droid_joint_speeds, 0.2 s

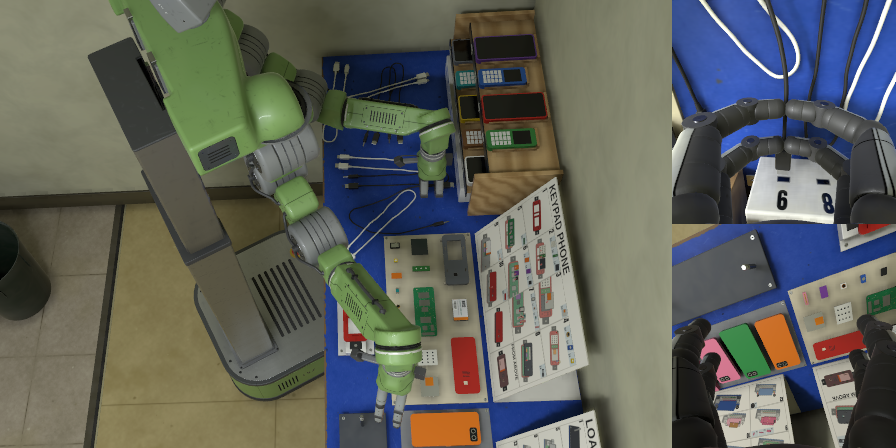R joints 88 -21 84 50 61 -149 -72, 99 -601 1006, 0 0 -100, 70 71 0, 126, tips 18 -74 147, 18 74 147, -18 74 147, -18 -74 147. L joints -42 26 10 56 147 112 69, 449 -156 829, -3 -5 -100, 45 89 -6, 0, tips 18 8 131, 18 -6 131, -18 -7 131, -18 8 131. Torso joints 786. Base. Camera -124 -968 2527, 17 44 -88, 88 -47 -6

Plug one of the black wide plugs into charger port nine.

[0.00, 0.00, 0.00, 0.00, 0.00, 0.00, 0.00, 0.00, 0.000, 0.000, 0.000, 0.000, 0.000, 0.000, 0.000, 0.000, 0.000, 0.000, 0.000, 0.000, 0.00, 0.01, -0.01, -0.02, 0.01, -0.01, 0.00, 1.00, 0.000, 0.000, 0.000, 0.000, 0.000, 0.000, 0.000, 0.000, 0.000, 0.000, 0.000, 0.000, 0.000, 0.000, 0.000, 0.00]
